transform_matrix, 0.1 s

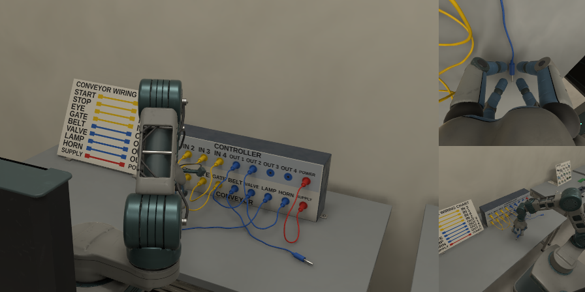R 433 0 862, 0 0 -100, -91 42 0, 34, tips 0 -26 158, 26 0 157, 0 26 158, -27 0 157. Base. Camera -749 -604 1625, 86 33 -38, 37 -93 5
matrix: -0.419 -0.908 -0.003 0.433 -0.908 0.419 0.000 0.000 0.001 0.002 -1.000 0.862; gripper: 0.034; thumb: 0.000 -0.026 0.158; index: 0.026 0.000 0.157; middle: 0.000 0.026 0.158; ring: -0.027 0.000 0.157
base: 0.000 0.000 0.000

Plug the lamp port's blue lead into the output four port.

matrix: -0.417 -0.909 0.001 0.437 -0.909 0.417 0.000 -0.013 0.000 0.000 -1.000 0.834
